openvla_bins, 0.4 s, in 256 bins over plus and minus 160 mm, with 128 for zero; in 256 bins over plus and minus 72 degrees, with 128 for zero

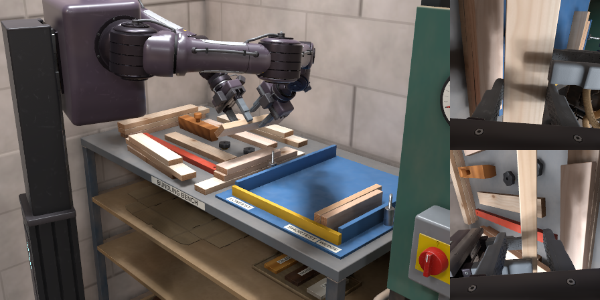R 99 -100 1677, -46 48 75, 47 84 -25, 43. L 55 -81 1680, 47 84 -26, 45 -48 -75, 49. Base. Camera 685, -1 -93 -36

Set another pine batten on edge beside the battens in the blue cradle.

125 131 132 128 128 128 101 128 128 128 128 128 128 92 128 128 128
